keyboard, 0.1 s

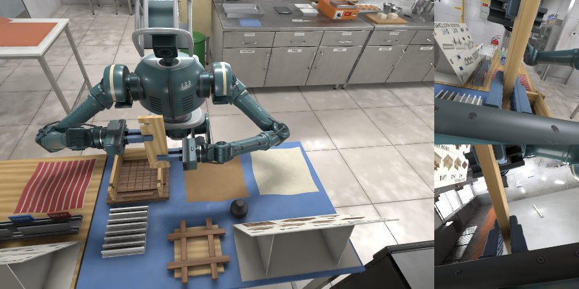R -189 523 529, 99 1 12, -12 0 99, 12. L -165 619 531, -99 -1 -11, -11 1 99, 12. Base. Camera 862, 3 72 69, 100 -4 0

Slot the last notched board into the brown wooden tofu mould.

R> a1 l1 z22 L> x12
